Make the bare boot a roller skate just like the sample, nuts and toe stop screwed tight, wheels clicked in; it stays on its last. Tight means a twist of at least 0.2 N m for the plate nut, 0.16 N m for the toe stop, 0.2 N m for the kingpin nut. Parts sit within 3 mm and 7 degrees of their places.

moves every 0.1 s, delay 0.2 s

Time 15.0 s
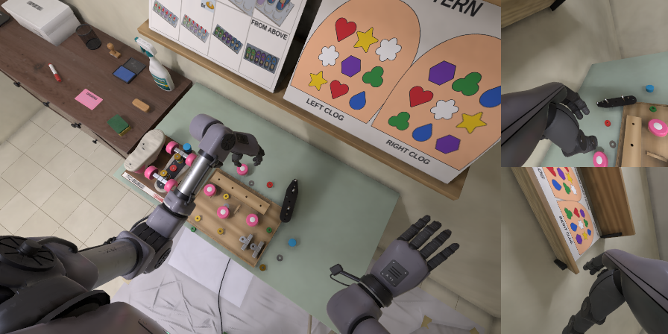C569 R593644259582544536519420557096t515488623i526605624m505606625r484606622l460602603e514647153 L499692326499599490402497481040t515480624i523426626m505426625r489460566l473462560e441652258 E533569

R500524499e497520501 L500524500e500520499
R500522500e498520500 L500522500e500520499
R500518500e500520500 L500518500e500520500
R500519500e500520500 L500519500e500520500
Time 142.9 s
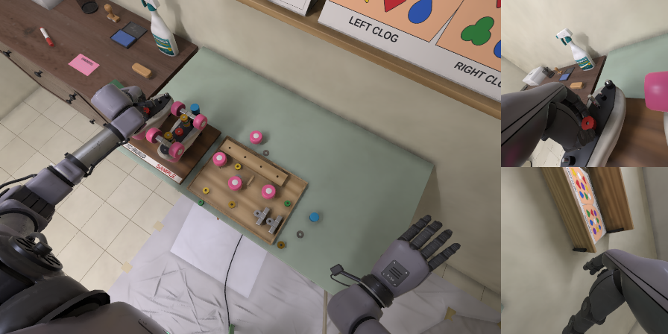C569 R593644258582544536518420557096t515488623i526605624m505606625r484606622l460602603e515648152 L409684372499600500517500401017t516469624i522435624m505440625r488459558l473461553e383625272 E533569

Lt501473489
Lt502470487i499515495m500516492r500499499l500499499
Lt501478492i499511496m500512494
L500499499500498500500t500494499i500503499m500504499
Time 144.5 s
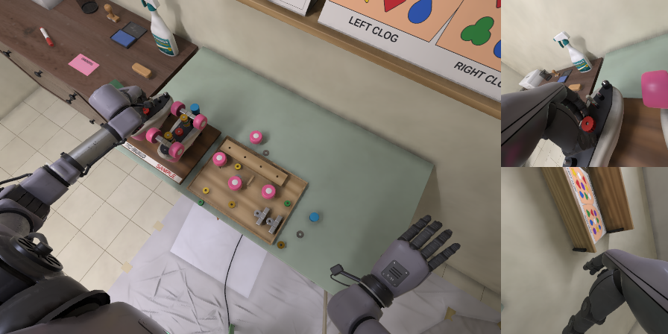C569 R594644258582544536518420557096t515488623i526605624m505606625r484606622l460602603e514648152 L410684372500600500518500402034t515477624i523427625m505429625r489460565l473462558e382625272 E533569

L501498500500482500500t500500501i500503500
L501500501500475500500
L500502501499471500500
L500502500499470500500
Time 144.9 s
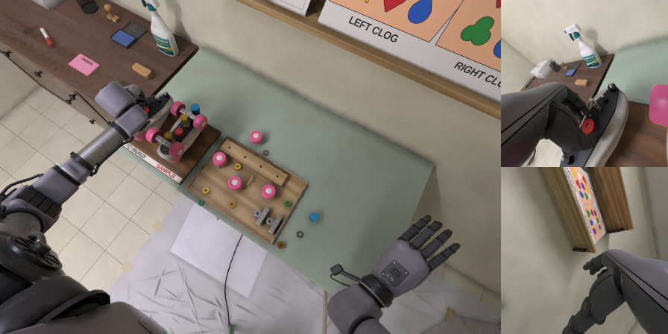C569 R593644258582544536518420557096t515488623i526605624m505606625r484606622l460602603e514648152 L410683373501600500543500410033t515477624i523429625m505429625r489460566l473462559e389630273 E533569

L499502500500470501500
L499503500500470501500
L500502500500476501500
L501501500499489501500
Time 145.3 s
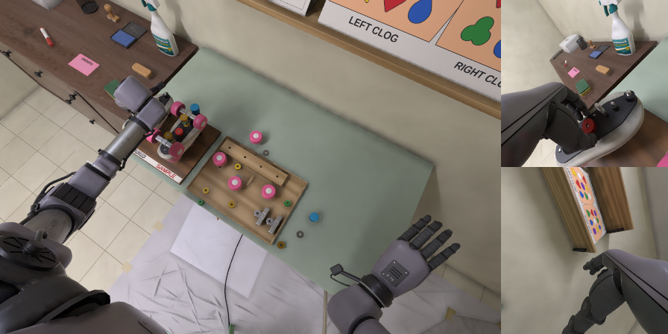C569 R593644258582544536518420557096t515488623i526605624m505606625r484606622l460602603e514648152 L410684373501600500578500438033t515477625i523430625m505429625r489460566l473462559e404637278 E533569

hold
L499500500500500500500
hold
hold
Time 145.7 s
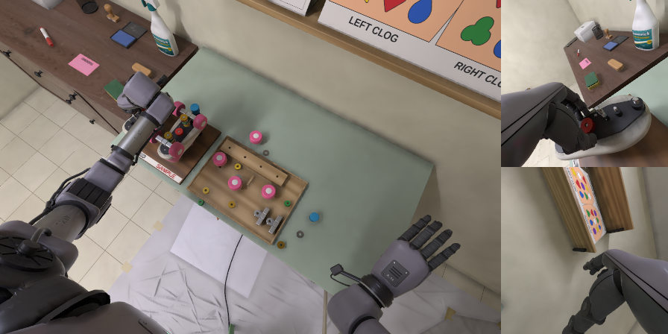C569 R594644258582544536518420557096t515488623i526605624m505606625r484606622l460602603e514648152 L410684373500600500584500446033t515477625i523430625m505429625r489460566l473462559e407638280 E533569

hold
Lt500497500i500502500m500501500
L499500501500501500500t500494500i500505500m500504500
L499501501500507500500i500505500
L499501500500514501500t500499500i499505500m500504500
L499501499500517501500i499505500m500504500
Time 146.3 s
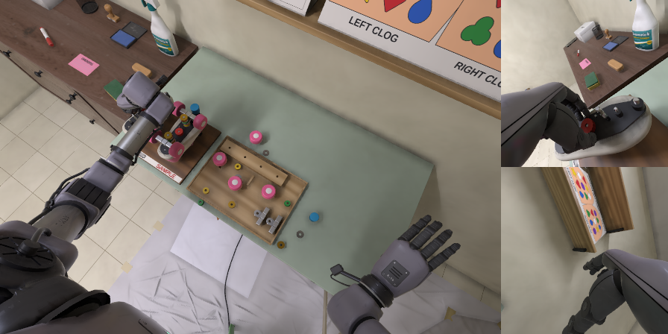C569 R594644258582544536518420557096t515488623i526605624m505606625r484606622l460602603e515648152 L410684373500600500583500444028t515474625i522433625m505431625r489460566l473462559e406637279 E533569

L499501499500517500500i499505500m500504500
L500501500500517500500i499506500m500505500
L500501499500517500500i500501499m500505500
L501501499500517499500i500500499m500505500
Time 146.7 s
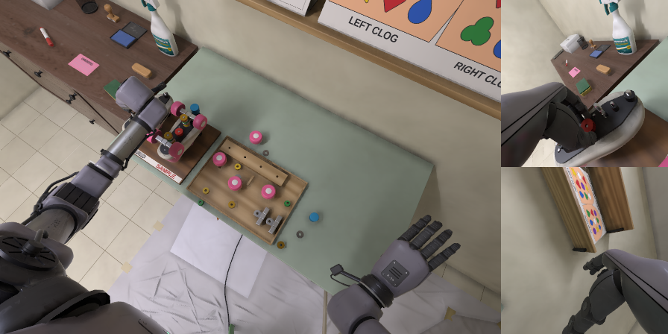C569 R593644259582544536518420557096t515488623i526605624m505606625r484606622l460602603e515648152 L410684373500600500567500425023t516475625i522437626m505436625r489460566l473462559e399635276 E533569

L501501499500517499500m500502500
L501500499500517500500t500485496i499510498m500505498r500500499
L501500499500518500500t501472491i499517495m500510495r500500497l500500498
L501500500500517499500t502468488i498519494m500513493
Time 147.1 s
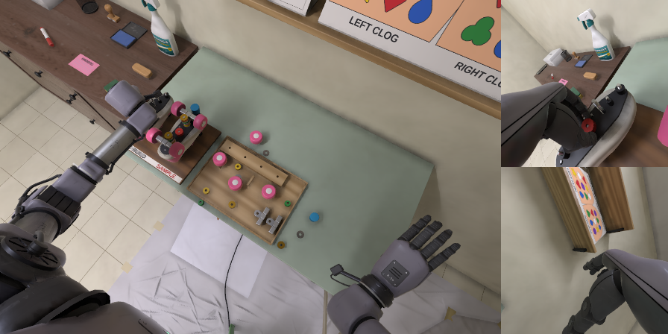C569 R593644258582544536518420557096t515488623i526605624m505606625r484606622l460602603e515648152 L409684373499600500545500411022t516475625i522436625m505440626r489460566l473462559e390631273 E533569

L501500500500517499500t503473490i499517494m500511494r500500497l500500498
L501500499500517500500t503473490i499517494m500511494r500500497l500500498
L500500499500516500500t504472490i499518493l500500498
L500500499500510500500m500512494r500500497l500500498
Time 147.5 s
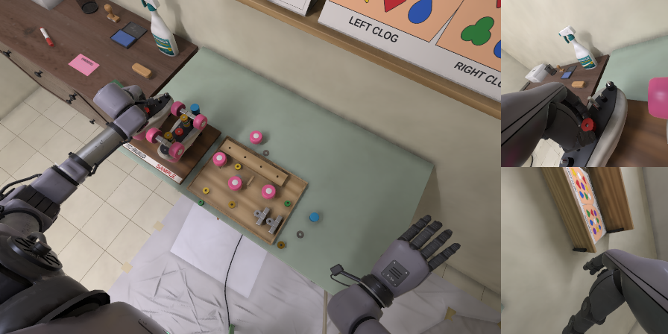C569 R593644258582544536518420557096t515488623i526605624m505606625r484606622l460602603e515648152 L410684373500600500520500402018t515472624i522438626m505440625r489460562l473462557e383626272 E533569

Lt504469487i498520492m500513493r500499497l500500498
Lt504467486i498521492m500514493l500499498
Lt504466485m500515492r500499498l500499498
Lt503474490i499517494m500511494
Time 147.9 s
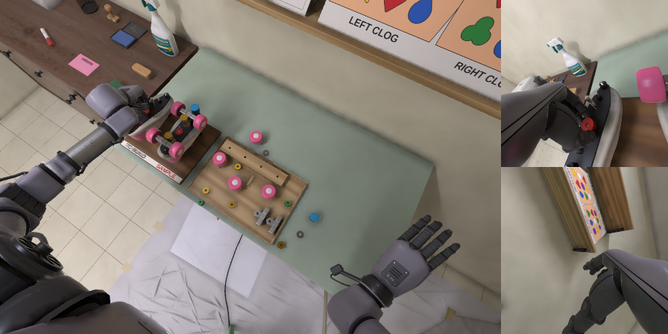C569 R594644258582544536518420557096t515488623i526605624m505606625r484606622l460602603e515648152 L410684373499600500508501400018t515472624i522438626m505440625r488459558l473462554e381623272 E533569

L500500500499498500500t501491498i500506498m500504498r500501500l500501500
L500500500499496500500t500501500i500499500m500499500r500501501l500501501
hold
Lt500500499i500499500l500500501
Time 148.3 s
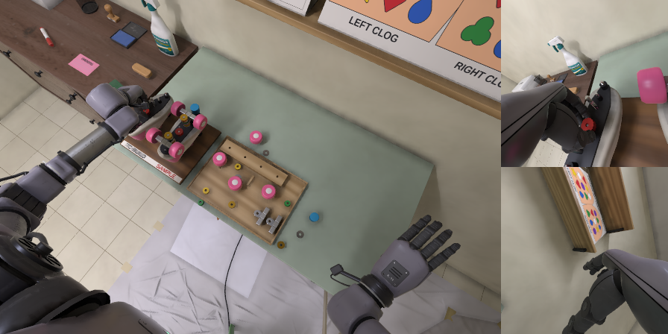C569 R594644258582544536518420557096t515488623i526605624m505606625r484606622l460602603e515648152 L410684373500600500511500401020t515473625i522437626m505439625r488459558l473462553e382624273 E533569

Lt500500499i500499500m500499500
Lt500502500i500497500m500498500
Lt500506500i501492499m500492499r500500503l500500502
Li501491499m500490499r500500505l500500503
Lt500502500i501491499m500493500r500500506l500501504
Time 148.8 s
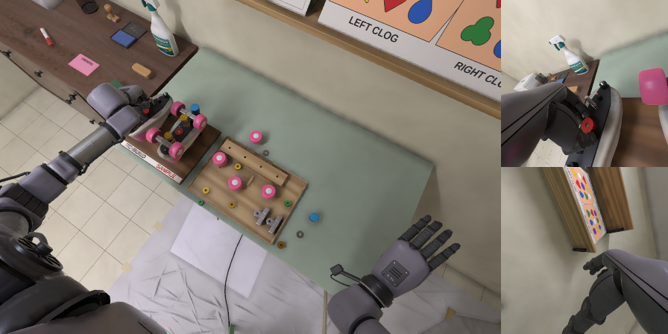C569 R594644258582544536518420557096t515488623i526605624m505606625r484606622l460602603e514648152 L410684373500600500512500401024t515475624i522435626m505437625r488460558l473462554e382624273 E533569

Lt500498500m500498501
L500499500501499499500i500495501r500500503l500500502
L501498499501495499500i500501500
L501497499500490500500i500504500
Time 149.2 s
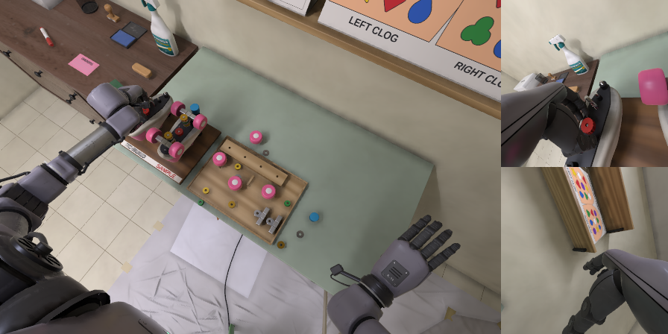C569 R594644259582544536518420557096t515488623i526605624m505606625r484606622l460602603e514648152 L410684373500600500512500401036t515478624i523426625m505429625r489460564l473463558e382624273 E533569

L501497500500485500500i500504500
L500499501500480500500
L499501500500476500500
L500502500499475500500
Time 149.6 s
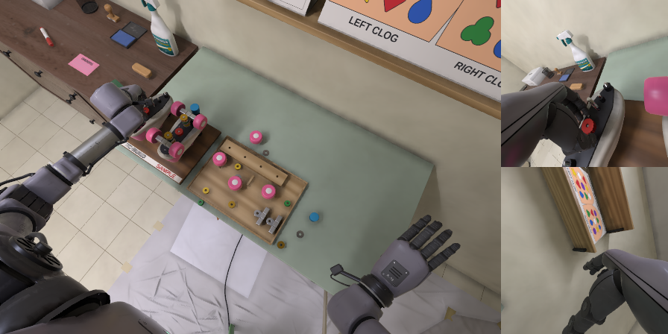C569 R593644258582544536518420557096t515488623i526605624m505606625r484606622l460602603e514648152 L410683373500600501530500404033t515477624i523429625m505429625r489460566l473462559e386628273 E533569

L500502500499475500500
L500501501500475501500
L500502500500476501500
L500502500499475501500
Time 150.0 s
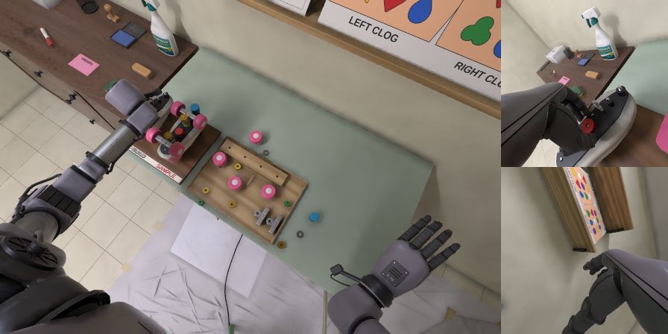C569 R594644258582544536518420557096t515488623i526605624m505606625r484606622l460602603e514648152 L410683373501600500563500422033t515477624i523429625m505429625r489460566l473462559e398635276 E533569

L499502500499479501500
L500501500500489500500
hold
hold
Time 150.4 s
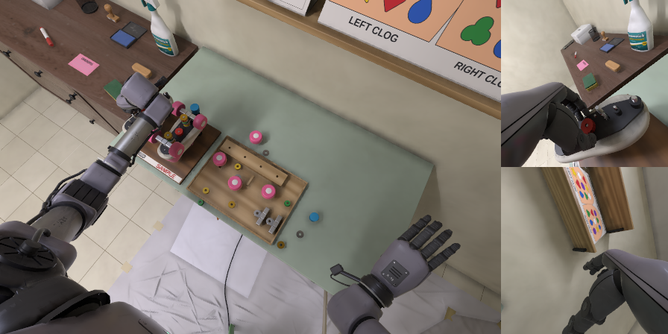C569 R594644259582544536518420557096t515488623i526605624m505606625r484606622l460602603e514648152 L410684373501600500584500446033t515477624i523429625m505429625r489460566l473462559e407638280 E533569

hold
L499500501t500498500i500502500m500503500
L498500500500501500500t500496500i500504500m500505500
L499500500500507501500m500505500
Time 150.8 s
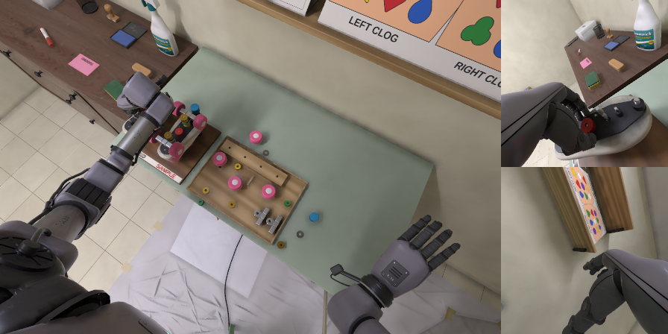C569 R594644258582544536518420557096t515488623i526605624m505606625r484606622l460602603e514648152 L410684373501600500585500447032t515477624i523429625m505429625r489460566l473462559e407638280 E533569

L500500500499514501500t500496500i500504500m500505500
L500500500499517501500t500502500i500504500m500505500
L500500500500517500500i500504500m500505500
L500500500500517500500i500504500m500505500
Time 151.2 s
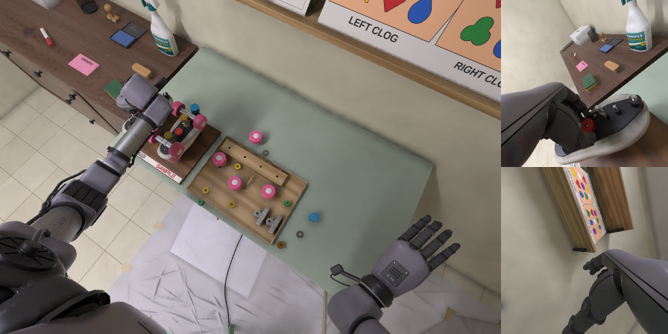C569 R594644258582544536518420557096t515488623i526605624m505606625r484606622l460602603e515648152 L410684373500600499576500436024t515474624i522434625m505436625r489460566l473462559e403637277 E533569

L500500500500517499500i500504500m500506500
L500500500500517499500t500499500i500499500m500501499
L501500499500517500500t501486497i500505498m500505497r500500499l500500499
L501500499500517500500t502473492i499511496m500511494r500500497l500500497
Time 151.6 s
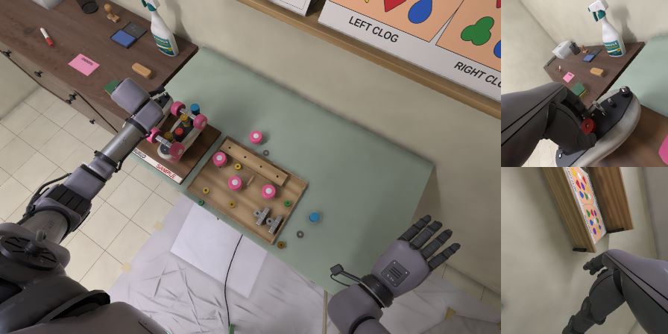C569 R593644258582544536518420557096t515488623i526605624m505606625r484606622l460602603e515648152 L409684373499600499557500418022t515477624i522438625m505441626r489460566l473462559e395634275 E533569

L501500500501517499500t503466487i499517494m500515492
L501500500501517499500t503469488m500515492r500500497
L501499500500516499500t503468487i498519493m500516492r500500497l500500498
L501499500500517500500l500500498
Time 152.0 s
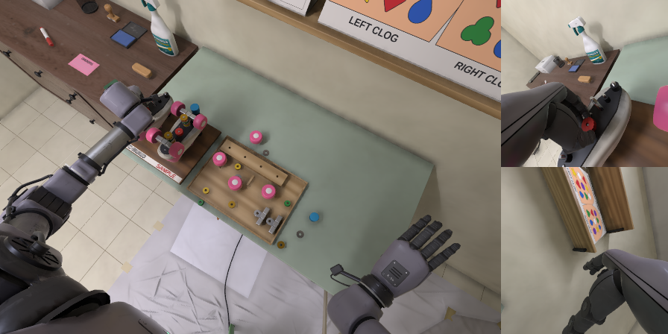C569 R593644258582544536518420557096t515488623i526605624m505606625r484606622l460602603e515648152 L410684373499600500534500406016t515471624i522438625m505442624r489460563l473462556e387629273 E533569

L500500500500516500500t504469487r500500497l500500498
L500500500500509499500r500499497l500499498
hold
Lr500499498l500499498
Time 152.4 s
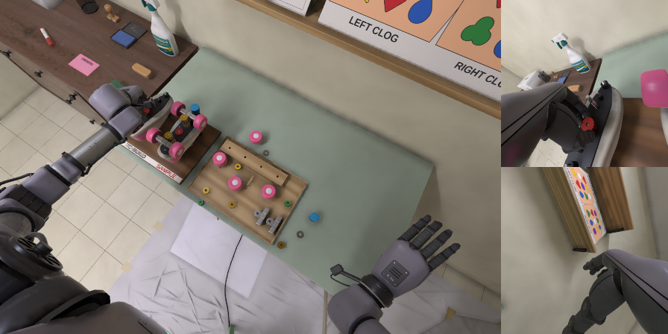C569 R593644258582544536518420557096t515488623i526605624m505606625r484606622l460602603e515648152 L410684373499600500511500401016t515471624i522438625m505442624r489460559l473462554e382624272 E533569

hold
Lt503476491i499514495m500512494r500499499
L501499499500498500500t501492498i500505499m500504499r500500501
L501499499500497500500t500501500i500499500m500499500l500500501
hold
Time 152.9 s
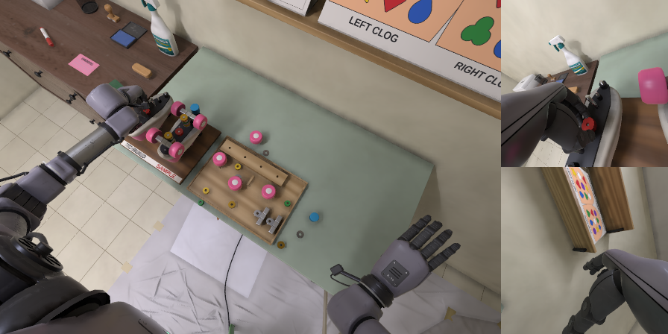C569 R593644258582544536518420557096t515488623i526605624m505606625r484606622l460602603e515648152 L410684373500600500511500401016t515471624i522438625m505442625r488458557l473461552e381624272 E533569

Li500499500
Lt500500499m500500499
Lt500502500i500498500m500498500
Lt500506500i501493500m500491500r500501502l500501502
Lm500488500r500501505l500501504
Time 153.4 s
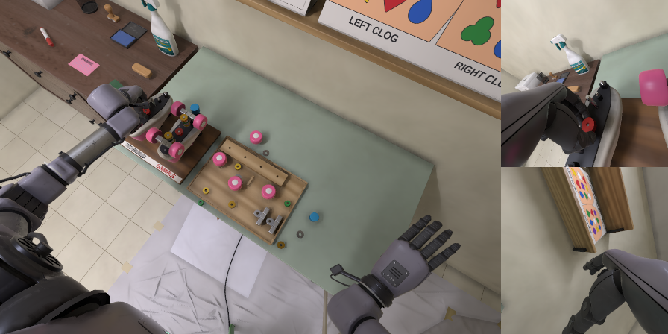C569 R593644258582544536518420557096t515488623i526605624m505606625r484606622l460602603e515648152 L410684373500600500513500401021t515474624i522435626m505440625r488458558l473461553e382624272 E533569

Lt500502501i500496500m500491500r500501506l500501505
Li500497500m500497500r500501505
L500500501499499500500t500498500i500497500l500500503
L500499501499498500500i500497500r500500502
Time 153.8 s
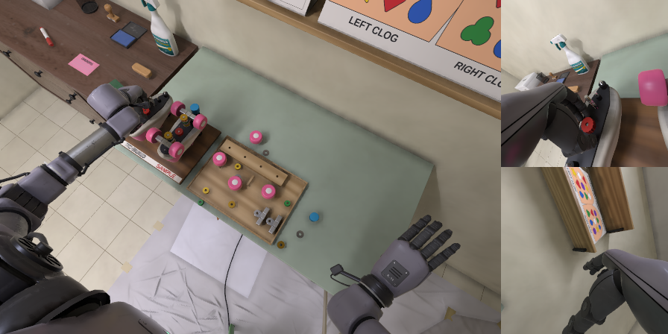C569 R593644258582544536518420557096t515488623i526605624m505606625r484606622l460602603e514648152 L410684372500600500513500401033t515478624i522432625m505429625r489460563l473462557e382624272 E533569

L501498500500496500500
L501498499500490500500i500501500
L500498500500484500500i500501500
L500499501500479501500
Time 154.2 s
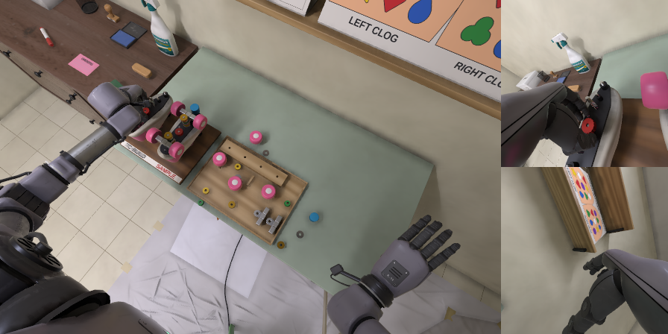C569 R593644258582544536518420557096t515488623i526605624m505606625r484606622l460602603e514648152 L410683373500600500518500402033t515477624i523429625m505429625r489460566l473462559e383626273 E533569

L500501500500476501500
L500502500500475500500
L500502500500475500500
L500502500499474501500
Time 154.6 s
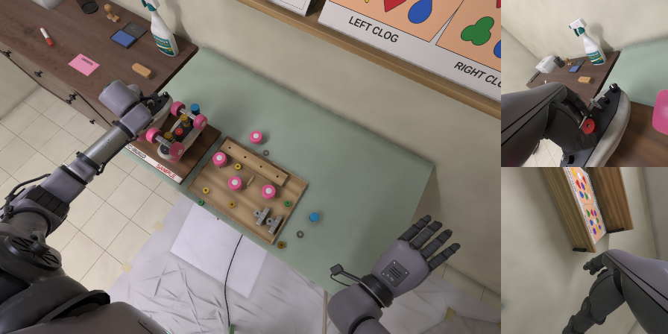C569 R594644258582544536518420557096t515488623i526605624m505606625r484606622l460602603e514648152 L410683373500600500549500413032t515477624i523429625m505429625r489460566l473462559e393633274 E533569

L500502500499474501500
L500502500500475501500
L500502500500479501500
L500501500500489501500
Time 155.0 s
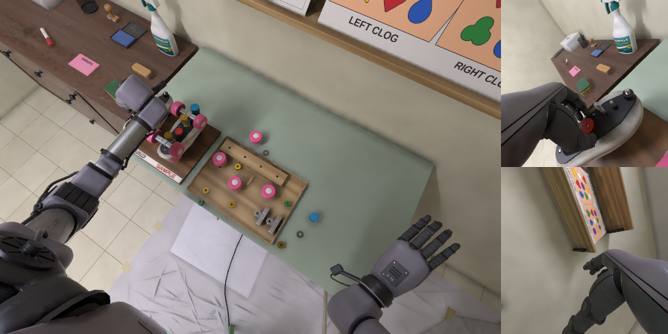C569 R594644258582544536518420557096t515488623i526605624m505606625r484606622l460602603e514648152 L410684373500600500579499438032t515477624i523429625m505429625r489460566l473462559e406637279 E533569

hold
hold
hold
Lt500498500i500502500m500502500
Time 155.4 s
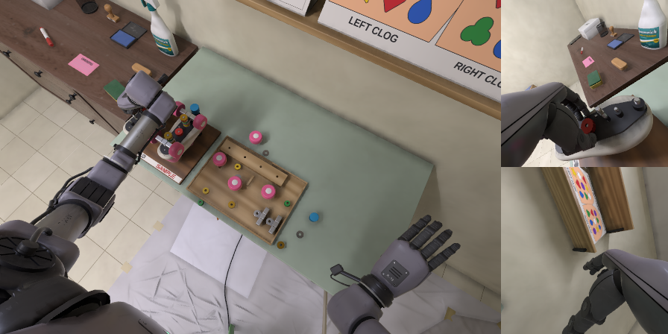C569 R593644258582544536518420557096t515488623i526605624m505606625r484606622l460602603e514648152 L410684373499600500587500450032t515477624i523429625m505429625r489460566l473462559e409638281 E533569

L500500501t500496500i500504500m500504500
hold
Lt500501500i500504500m500504500
Li500504500m500504500
Li500504500m500504500
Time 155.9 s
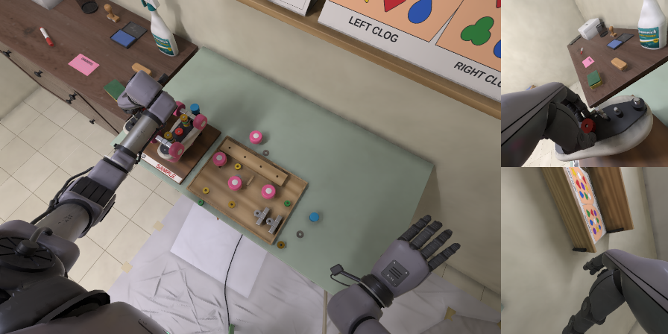C569 R594644258582544536518420557096t515488623i526605624m505606625r484606622l460602603e514648152 L410684373499600500587500450027t515475624i522433625m505433625r489460566l473462559e410638281 E533569

Li500504500m500504500
Li500504500m500504500
Li500504500m500504500
Li500499500m500504500
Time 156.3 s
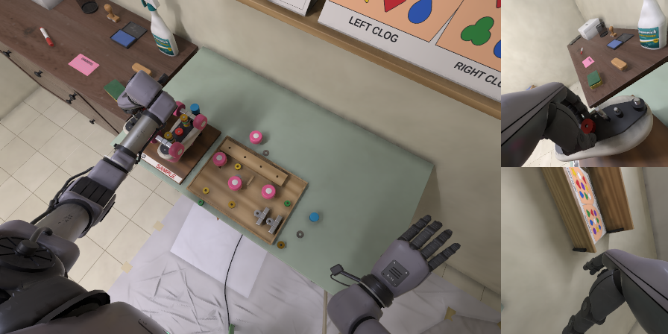C569 R594644258582544536518420557096t515488623i526605624m505606625r484606622l460602603e514648152 L410684373499600500587500450024t515476624i522438625m505438625r489460566l473462559e410638281 E533569

L500500500500503499500i500499500m500502500
L500501500500509499500t501488498i500506498m500504498r500500499l500500499
L500500500500515499500t502477494i499512496m500509495r500500497l500500497
L501500499500517499500
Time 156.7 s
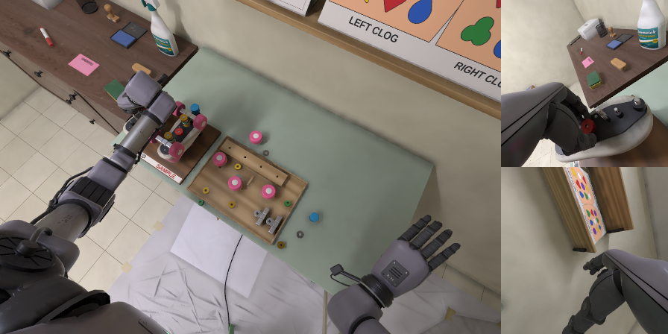C569 R594644258582544536518420557096t515488623i526605624m505606625r484606622l460602603e515648152 L410684373500600500585500447023t515477624i522438625m505440625r489460566l473462559e407638280 E533569

L501500500500517500500t502477492i499513495m500510495r500500497
L501500500500517500500t501478493r500500497l500500498
L501500500500517499500l500500498
L500500500501517499500r500500497l500500498
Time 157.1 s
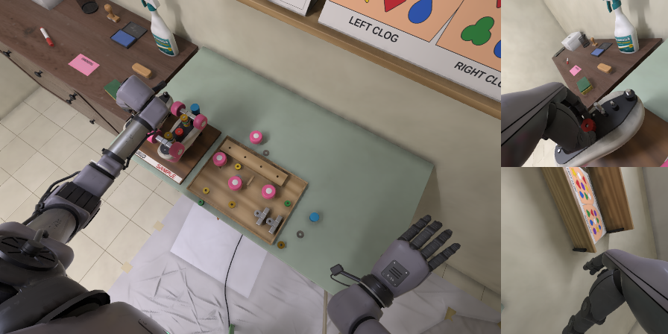C569 R594644258582544536518420557096t515488623i526605624m505606625r484606622l460602603e515648152 L410684373500600499569500427018t516473624i522439625m505441624r489460562l473462557e400636276 E533569

L500500499501518500500r500499497l500500498
L500500499500517500500
L500500500500517499500t502475491i499515495m500511495r500499498l500499498
L500500499500517499500t503472489i499517494m500513494r500499498l500499498
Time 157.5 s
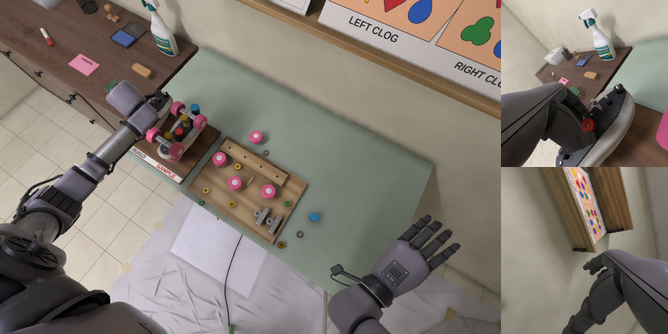C569 R594644258582544536518420557096t515488623i526605624m505606625r484606622l460602603e515648152 L410684373500600500547500412018t515473624i522439625m505441624r488459559l473462554e391632273 E533569

L501499499500517500500t502475491i499515495m500511495
L501500499500517500500t503473489i499518493m500513493r500499499l500499499
L500500500500514500500t503470488i498520492m500515492r500499499l500499499
L500500500500508499500
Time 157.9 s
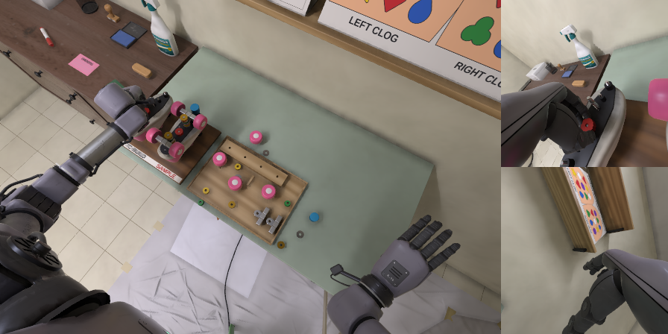C569 R593644258582544536518420557096t515488623i526605624m505606625r484606622l460602603e515648152 L410684373500600500522500403017t515472624i522439625m505441625r488458556l473461552e384626272 E533569

Lt503471489i498519493m500514493l500499499
Lt502479493i499514495m500510496
hold
L501500499500499500500t501487496i499509497m500506497
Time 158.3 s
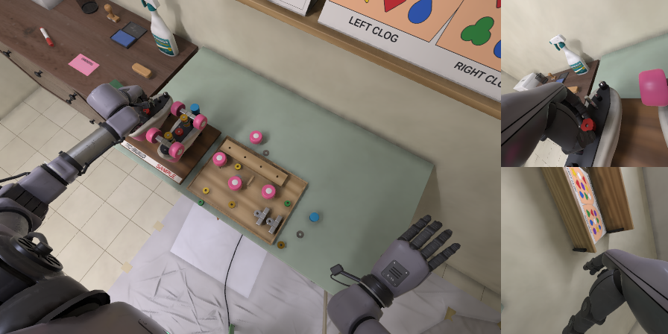C569 R593644258582544536518420557096t515488623i526605624m505606625r484606622l460602603e515648152 L410684373501600500512500401017t515472624i522439625m505441625r488457556l472460551e382624273 E533569

L501499499500497500500t500498499i500502499m500501499
L501499500499497500500t500501500i500499500m500500499
hold
L500499500500499500500m500500499
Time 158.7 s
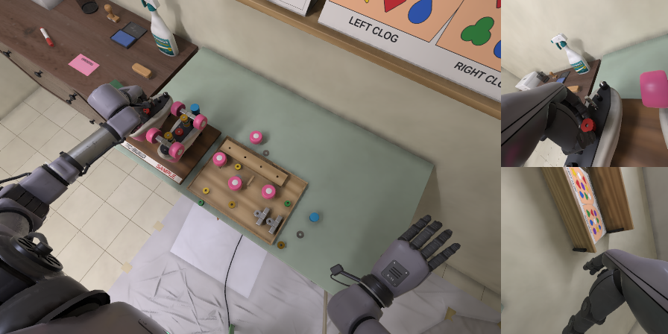C569 R593644258582544536518420557096t515488623i526605624m505606625r484606622l460602603e515648152 L410684373501600500515500401021t515474624i522437626m505440625r488457556l472460551e383625273 E533569

Lt501500500i500499500m500499500
Lt500503500i500496500m500496500
L500500500t500506500i501491499m500490500r500502504l500502504
Lt500505500i501493499r500503506l501503505
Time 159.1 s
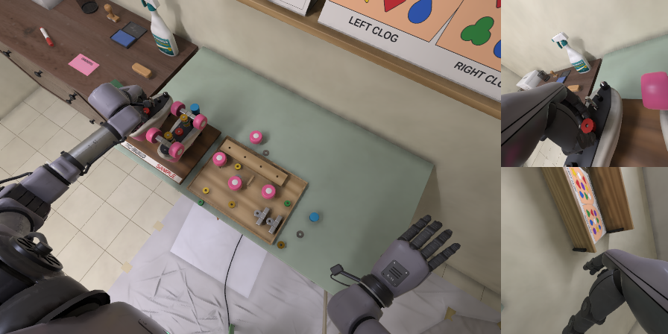C569 R594644258582544536518420557096t515488623i526605624m505606625r484606622l460602603e514648152 L410684373501600500516500401024t515475624i522436626m505438625r488457556l472460551e383625273 E533569

Lt500501500m500495500r500503507l501502506
Lt500498501m500499501r500501506l500501505
L500501500i500500501r500500504
Lt500498500l500500502
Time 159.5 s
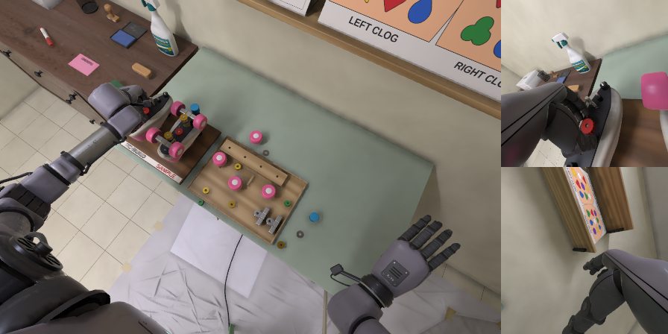C569 R593644258582544536518420557096t515488623i526605624m505606625r484606622l460602603e514648152 L410684373501600500516500401035t515479624i523429625m505429625r489461563l473462557e383625273 E533569

Lr500500501l500500501
Li500501500r500500501
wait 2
L500499499500499501500
L500498498500498501500
L501498499500493500500
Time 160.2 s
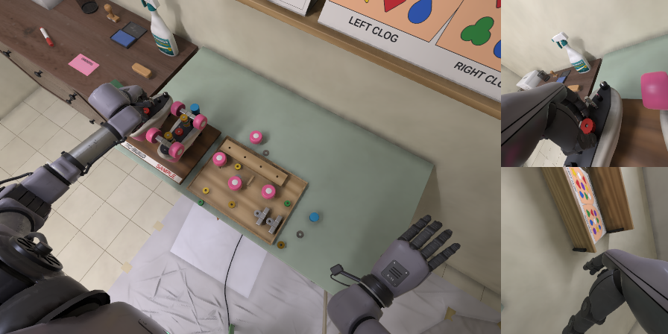C569 R593644258582544536518420557096t515488623i526605624m505606625r484606622l460602603e514648152 L410684373500600500517500401033t515477624i523429626m505430626r489460566l473463559e383625273 E533569

L500497500500487500500
L500498500500482500500
L500500500500478500500
L500501500500477501500
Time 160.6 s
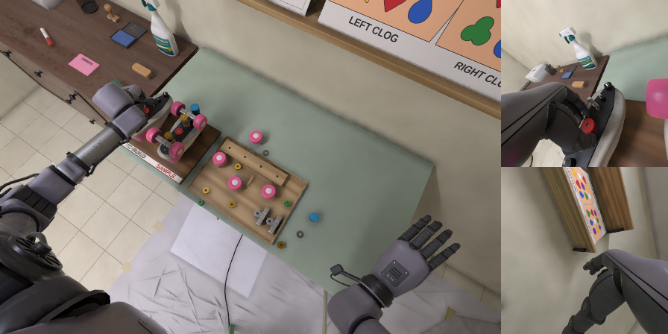C569 R593644258582544536518420557096t515488623i526605624m505606625r484606622l460602603e514648152 L410683372500600500534500406032t515477624i523429626m505430626r489460566l473463559e387628273 E533569

L500501500500477501500
L500502501500476500500
L500502501499475500500
L500502500499476501500
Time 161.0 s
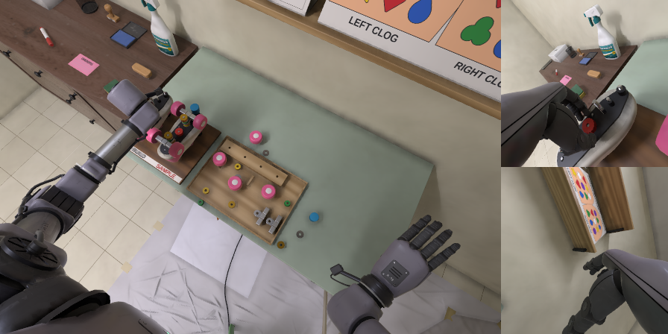C569 R593644258582544536518420557096t515488623i526605624m505606625r484606622l460602603e514648152 L410683372500600500565500424032t515477624i523429626m505430626r489460566l473463559e398635275 E533569

L500502500500477501500
L500501500500484501500
L500500500
hold
